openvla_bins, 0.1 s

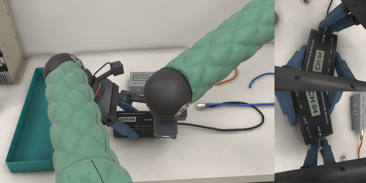R 63 76 794, 4 35 94, 1 -94 35, 14. L -10 77 803, 70 55 45, -3 65 -76, 65. Camera 598, -3 -76 -65

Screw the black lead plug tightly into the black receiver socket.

128 127 128 93 129 129 0 128 127 128 128 128 128 130
